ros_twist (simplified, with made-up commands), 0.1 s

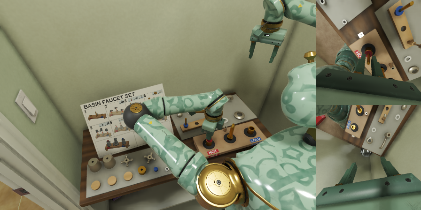R 505 -157 1217, 1 -1 -100, 76 65 0, 70. L 359 112 973, 0 0 -100, 71 -70 0, 18. Base. Camera -97 381 1675, 71 -9 -70, -23 -97 -10

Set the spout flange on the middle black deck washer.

right_twist: {linear: {x: 0.002, y: 0.012, z: -0.096}, angular: {x: 0.11, y: 0.15, z: 0.01}}
right_gripper: {position: 0.070}
left_twist: {linear: {x: 0.095, y: 0.038, z: 0.007}, angular: {x: 0.00, y: 0.00, z: 0.08}}
left_gripper: {position: 0.018}
cmd_vel: {linear: {x: 0.000, y: 0.000}, angular: {z: 0.00}}
